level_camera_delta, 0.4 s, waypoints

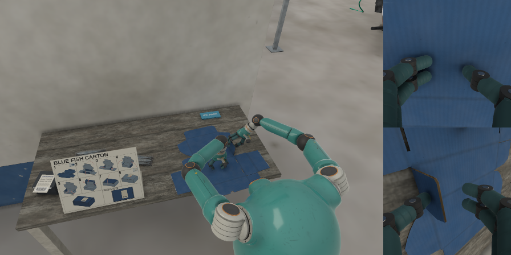R 274 1163 1068, -59 80 -13, -78 -61 -18, 40, tips 0 -30 146, 12 27 147, -12 27 147. L 179 1217 932, 0 100 2, -95 1 -30, 40, tips 0 29 145, 12 -27 146, -12 -29 147. Base. Camera 1236, 1 69 73, 100 -2 0

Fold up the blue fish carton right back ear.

R449522482500494499498t500502500i500500500m500500500 L501510499500500500502t500498500i500489502m500502500 B500500500
